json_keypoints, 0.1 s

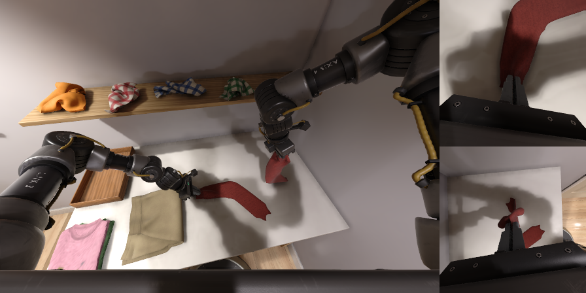R 493 -239 1079, 14 -39 -91, -94 -35 0, 4. L 458 113 811, 12 -48 -87, -97 -23 -1, 4. Base. Head 0 48. Camera 129 0 1528, 67 0 -74, 0 -100 0
{"right": {"points": [475.4, -192.0, 1188.2, 503.7, -234.6, 1079.0, 481.7, -243.0, 1079.1]}, "left": {"points": [444.4, 171.1, 915.4, 446.8, 110.3, 811.3, 470.1, 115.7, 811.4]}, "base": [0.0, 0.0, 0.000], "head": [-0.001, 0.839]}

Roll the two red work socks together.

{"right": {"points": [472.3, -190.7, 1203.7, 498.4, -234.3, 1094.6, 479.6, -241.1, 1094.6]}, "left": {"points": [444.3, 171.1, 915.5, 445.9, 110.1, 811.4, 470.9, 115.9, 811.5]}, "base": [0.0, 0.0, -0.001], "head": [0.001, 0.838]}
